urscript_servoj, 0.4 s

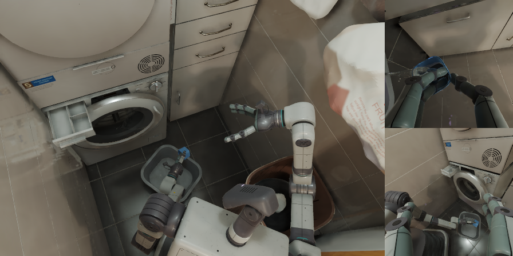R joints 93 -2 -27 108 92 -96 100, 508 142 1113, -23 83 -50, 96 12 -23, 126, tips 0 -75 146, 12 74 147, -12 74 147. L joints 4 5 -8 78 18 24 155, 588 305 389, 99 -2 -15, 14 -21 97, 1, tips 0 8 144, 12 -11 146, -12 -9 146. Torso joints 68. Camera 25 193 1998, 42 7 -91, 37 -92 10
servoj([1.6162, -0.0376, -0.4673, 1.8926, 1.6104, -1.6768, 1.7411]) # right
rq_move(0) # right
set_thumb([0.000, -0.075, 0.146]) # right
set_index([0.012, 0.074, 0.147]) # right
set_middle([-0.012, 0.074, 0.147]) # right
servoj([0.0690, 0.0901, -0.1367, 1.3572, 0.3121, 0.4246, 2.7013]) # left
rq_move(252) # left
set_thumb([0.000, 0.008, 0.144]) # left
set_index([0.012, -0.011, 0.146]) # left
set_middle([-0.012, -0.009, 0.146]) # left
set_torso([0.068])

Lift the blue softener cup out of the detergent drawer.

servoj([1.6163, -0.0355, -0.4647, 1.8950, 1.6125, -1.6779, 1.7422]) # right
servoj([0.1409, 0.1459, -0.2700, 1.1214, 0.3990, 0.9010, 2.8767]) # left
rq_move(255) # left
set_thumb([0.000, -0.009, 0.136]) # left
set_index([0.012, 0.010, 0.135]) # left
set_middle([-0.012, 0.006, 0.139]) # left
